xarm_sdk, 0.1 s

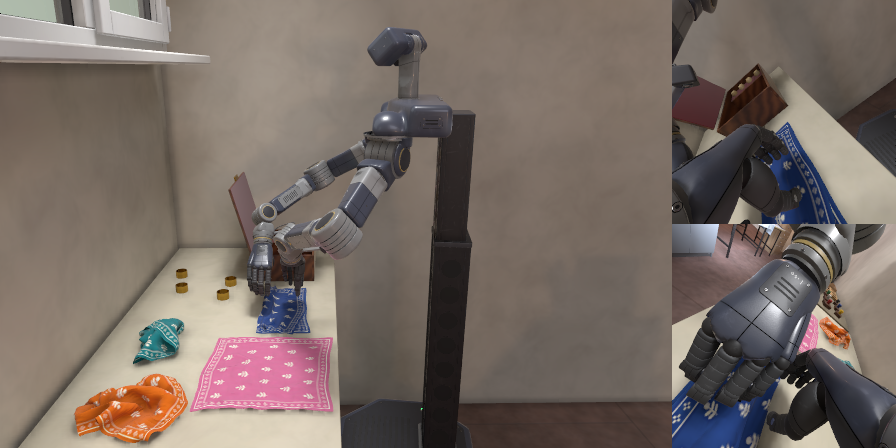R 451 120 875, 0 2 -100, -14 99 2, 50, tips 15 15 124, 21 79 126, 4 80 125, -12 79 122, -27 82 109. L 353 105 876, 1 -3 -100, -14 99 -3, 50, tips 15 -14 124, 21 -79 126, 4 -80 125, -13 -79 122, -28 -81 109. Base. Camera 41 1574 1542, 12 -95 -29, -99 -13 0
right.set_servo_cartesian([451.1, 119.8, 875.5, 178.8, 0.1, -171.9])
right.set_gripper_position(440)
right.move_thumb(15.1, 14.8, 124.2)
right.move_index(21.0, 79.2, 125.5)
right.move_middle(3.6, 79.8, 125.5)
right.move_ring(-12.4, 79.4, 121.6)
right.move_little(-27.4, 81.7, 108.8)
left.set_servo_cartesian([352.7, 105.1, 876.4, -178.1, 0.1, -172.2])
left.set_gripper_position(444)
left.move_thumb(15.2, -14.4, 124.0)
left.move_index(20.9, -79.4, 125.5)
left.move_middle(4.1, -79.7, 125.1)
left.move_ring(-12.5, -79.5, 121.6)
left.move_little(-27.8, -81.2, 109.5)
base.move(0.0, 0.0, 0.0)

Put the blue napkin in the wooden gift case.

right.set_servo_cartesian([451.5, 119.8, 875.3, 178.8, 0.1, -171.9])
right.move_thumb(15.2, 14.6, 124.2)
right.move_index(21.0, 79.4, 125.5)
right.move_middle(3.6, 79.8, 125.4)
right.move_ring(-12.3, 79.6, 121.6)
right.move_little(-27.4, 82.4, 108.8)
left.set_servo_cartesian([352.6, 105.3, 876.9, -178.1, 0.1, -172.2])
left.move_thumb(15.2, -14.3, 124.0)
left.move_index(20.9, -79.6, 125.6)
left.move_middle(4.1, -79.8, 125.0)
left.move_ring(-12.5, -79.6, 121.6)
left.move_little(-27.8, -81.4, 109.5)
base.move(-0.2, 0.2, 0.0)
